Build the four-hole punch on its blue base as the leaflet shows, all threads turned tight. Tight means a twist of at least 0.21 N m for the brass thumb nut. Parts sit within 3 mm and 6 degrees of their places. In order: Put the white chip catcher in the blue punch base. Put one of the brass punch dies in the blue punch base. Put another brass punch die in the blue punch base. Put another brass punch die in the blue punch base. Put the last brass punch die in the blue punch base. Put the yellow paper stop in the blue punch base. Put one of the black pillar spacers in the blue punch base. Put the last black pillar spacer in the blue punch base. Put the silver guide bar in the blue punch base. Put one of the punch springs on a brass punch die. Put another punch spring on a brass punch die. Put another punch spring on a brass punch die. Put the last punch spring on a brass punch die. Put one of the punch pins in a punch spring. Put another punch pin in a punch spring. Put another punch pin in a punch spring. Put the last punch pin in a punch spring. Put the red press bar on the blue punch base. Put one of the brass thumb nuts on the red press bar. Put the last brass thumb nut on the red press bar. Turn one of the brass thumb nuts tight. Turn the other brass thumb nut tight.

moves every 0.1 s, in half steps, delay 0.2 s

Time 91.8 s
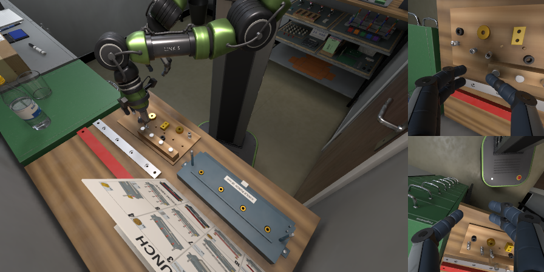C554 R455625421500600500596500473042t500470646i512529647m488529646e500549495 L445626360469593521575537445032t500525646i512476647m488476647e532562381

L514498497505416514500
L516498499504416510500
L514498500501416504500
L513500502501414499500
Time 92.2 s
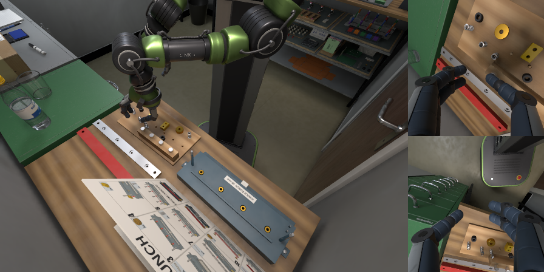C554 R455625421500600500596500473042t500470646i512529647m488529646e501549495 L446625359452588507586548486032t500525646i512476647m488476647e540567383

L513502502503414494500
L513502502506416489500
L513502502509416486500
L513502502514418483500
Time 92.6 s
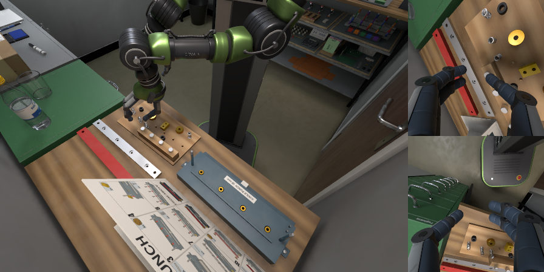C554 R455625421500600500596500473042t500470646i512529647m488529646e500549495 L448625358453587485583549528032t500525646i512476647m488476647e543569385

L513504504519418482500
L514504503523420480500
L514504503527420482500
L516506502530420485500
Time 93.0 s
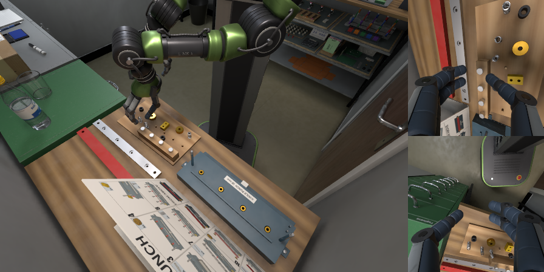C554 R455625421500600500596500473042t500470646i512529647m488529646e500549495 L450626359471592473564539566032t500525646i512476647m488476647e538566384

L517506503530420488500
L520508503531420492500
L520508506531420495500
L523510506527420499500
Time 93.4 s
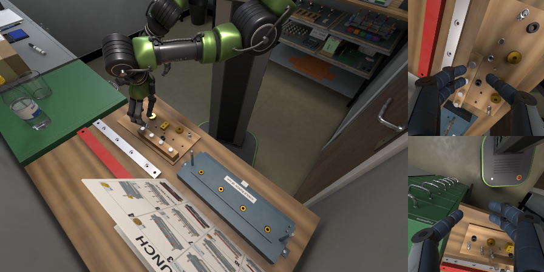C554 R455626421500600500596500473042t500470646i512529647m488529646e500549495 L453627359491598480531522593032t500525646i512476647m488476647e534563380

L523510509524418502500
L527512510520416503500
L527512513516416504500
L530514513510416504500
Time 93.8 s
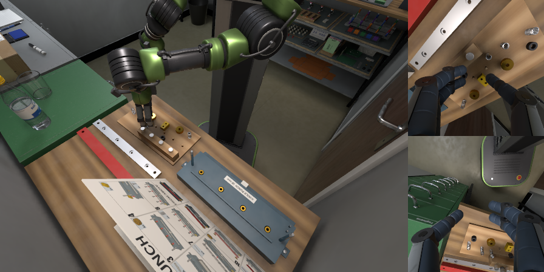C554 R455625421500600500596500473042t500470646i512529647m488529646e500549495 L455629360499600492492508599032t500525646i512476647m488476647e539566378

L531516515506416503500
L532518519501416501500
L532520519500418500500
L528526517500432500500
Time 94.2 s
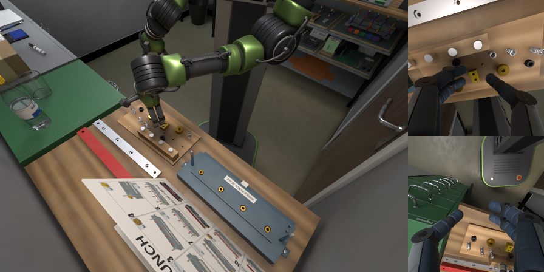C554 R455625421500600500596500473042t500470646i512529647m488529646e501549495 L460632362499600500442500582032t500525646i512476647m488476647e550571382

L521528513500452500500
L513522507500472500500
hold
hold
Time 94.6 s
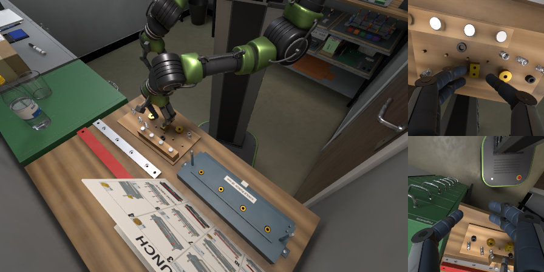C554 R455625421500600500596500473042t500470646i512529647m488529646e500549495 L465635365500600500415500553032t500525646i512476647m488476647e560575387

hold
hold
L503516500
L504532501
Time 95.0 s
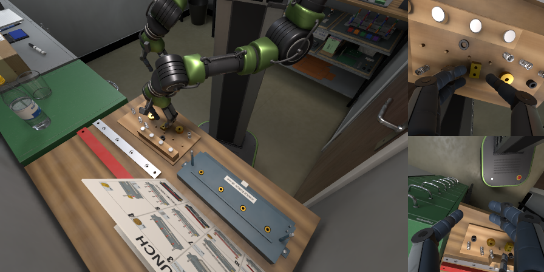C554 R455625421500600500596500473042t500470646i512529647m488529646e500549495 L465637365500600500412500548032t500525646i512476647m488476647e561575388

L503542503
L501538501
L500526500
hold
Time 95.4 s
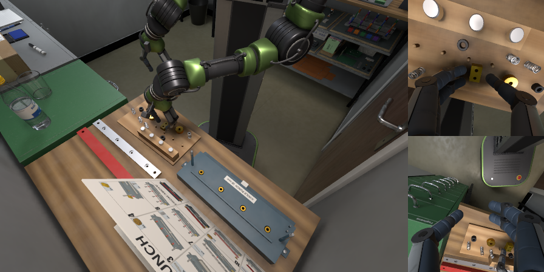C554 R455625421500600500596500473042t500470646i512529647m488529646e500549495 L465641365500600500412500548032t500525646i512476647m488476647e561575388

hold
L503502500
hold
hold
hold
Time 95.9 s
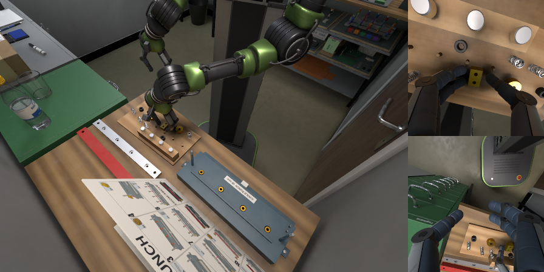C554 R455625421500600500596500473042t500470646i512529647m488529646e500549495 L465645365500600500412500548032t500525646i512476647m488476647e560575387

Lt500495500i500504500m500505500
Li500505500m500506500
Lt500494500i500505500
Lt500494500i500505500m500506500
Lt500494500i500505500m500506500
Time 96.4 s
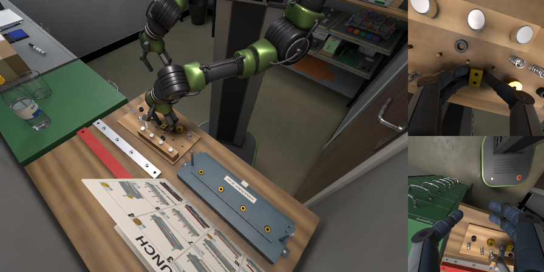C554 R455625421500600500596500473042t500470646i512529647m488529646e500549495 L465645366500600500412500548024t500521646i512479647m488480647e561575387

Lt500494500i500505500m500506500
Lt500499500i500501500m500502500
Lt500495498i500503499m500505498
Lt500491496i500506498m500508497
Lt500488495i500508497m500510496
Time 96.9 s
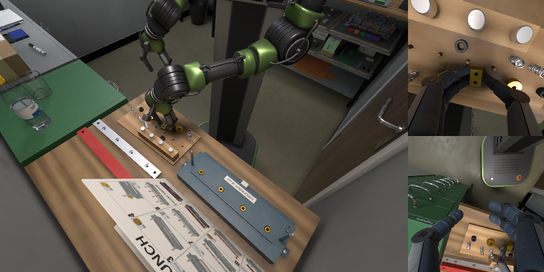C554 R455625421500600500596500473042t500470646i512529647m488529646e500549495 L465645366500600500412500548017t500517647i512483647m488483648e561575387

L500498500i500508497
L503488500t500489496i500509497m500511496
L507476496500504500500
L521462485501520501500i500509497
